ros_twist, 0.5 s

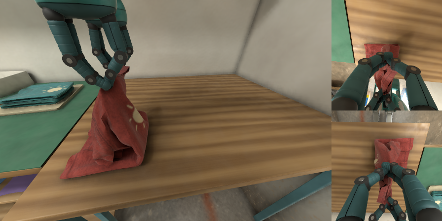R 402 82 189, 0 0 -100, -11 99 0, 0, tips 0 -4 146, 12 -3 145, -12 5 148. L 529 93 184, -1 1 -100, 11 -99 -1, 0, tips 0 6 145, 12 5 143, -12 -7 147. Base. Head -6 34. Camera 196 -9 257, 82 -8 -57, -10 -100 0

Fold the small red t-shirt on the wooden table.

right_twist: {linear: {x: 0.046, y: -0.036, z: 0.036}, angular: {x: 0.00, y: 0.00, z: 0.00}}
right_gripper: {position: 0.000}
right_thumb: {thumb_x: 0.000, thumb_y: 0.000, thumb_z: 0.000}
right_index: {index_x: 0.000, index_y: 0.000, index_z: 0.000}
right_middle: {middle_x: 0.000, middle_y: 0.000, middle_z: 0.000}
left_twist: {linear: {x: 0.044, y: -0.036, z: 0.033}, angular: {x: 0.00, y: 0.00, z: 0.00}}
left_gripper: {position: 0.000}
left_thumb: {thumb_x: 0.000, thumb_y: 0.000, thumb_z: 0.000}
left_index: {index_x: 0.000, index_y: 0.000, index_z: 0.000}
left_middle: {middle_x: 0.000, middle_y: 0.000, middle_z: 0.000}
cmd_vel: {linear: {x: 0.000, y: 0.000}, angular: {z: 0.000}}
head: {pan: 0.00, tilt: 0.00}
